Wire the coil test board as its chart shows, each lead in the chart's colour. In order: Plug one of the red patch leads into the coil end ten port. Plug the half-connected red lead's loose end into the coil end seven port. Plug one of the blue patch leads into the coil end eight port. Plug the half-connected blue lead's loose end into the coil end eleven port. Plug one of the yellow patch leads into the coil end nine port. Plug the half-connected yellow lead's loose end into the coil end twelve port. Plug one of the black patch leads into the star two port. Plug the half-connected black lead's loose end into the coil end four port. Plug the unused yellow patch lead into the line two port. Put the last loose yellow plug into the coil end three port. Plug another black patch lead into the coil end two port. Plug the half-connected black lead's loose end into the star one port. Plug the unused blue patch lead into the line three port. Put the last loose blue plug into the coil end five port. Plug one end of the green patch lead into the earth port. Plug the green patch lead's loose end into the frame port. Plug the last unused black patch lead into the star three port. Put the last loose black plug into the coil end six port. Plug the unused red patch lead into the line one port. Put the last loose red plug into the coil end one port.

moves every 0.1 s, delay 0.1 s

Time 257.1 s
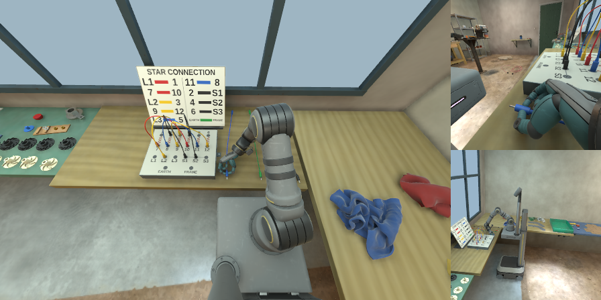C556 R500662326500568427400500500003t515526590i516545592m506537553e528568319 E500557

R513476490503503501500
R520464485505504501500
R525451480506505502500t500504498i502492495
R529443477506506502500t500506497i502491494
R530438475507506502500t500507496i502490493
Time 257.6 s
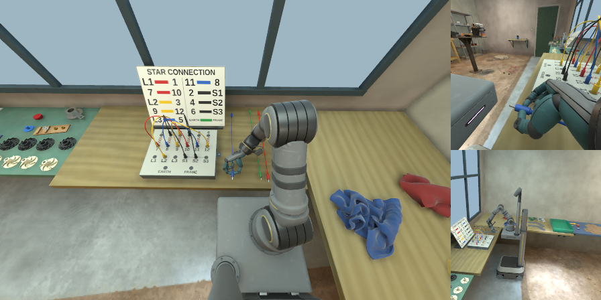C556 R507649320495572431400498506003t515526590i516545592m506537553e532557309 E500557

R531437475507506501500t501509495i503489492
R529436475507505501500t501510495i502487491
R528435476507504501500t501511494i503486490
R526434477507503501500
R524433478508503501500
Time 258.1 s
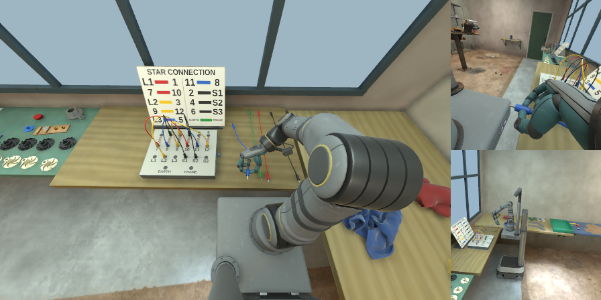C556 R520621310487580441401495514002t515526590i516545592m506537553e541543277 E500557

R521432480509502501500
R516432483510501500500
R504437488512499499500
R491445495515497499500
R474464503517495498500
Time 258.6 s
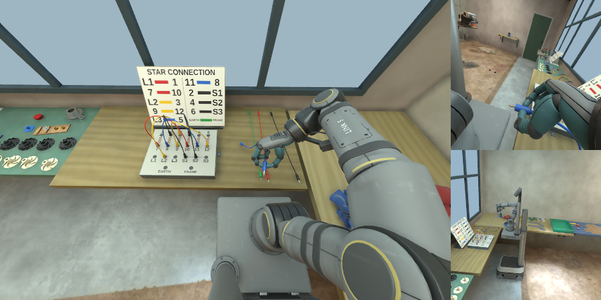C556 R526593303486589456401492515002t515526590i516545592m506537553e544546249 E500557

R461483512518494498500
R451507518518495497500
R447524522517496497500
R445537524516498497500
R446543524516499497500
